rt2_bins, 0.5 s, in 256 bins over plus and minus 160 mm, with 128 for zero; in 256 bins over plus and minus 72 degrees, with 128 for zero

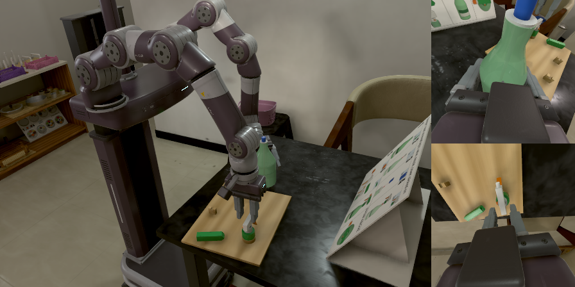R 534 -193 852, 0 0 -100, 99 13 0, 30. L 453 73 815, 63 -68 -37, -73 -68 1, 82. Base. Camera 909 -806 1488, -52 70 -49, 83 55 -10

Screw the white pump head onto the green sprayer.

0 128 128 107 128 128 127 174 128 128 128 128 128 128 60 128 128 128
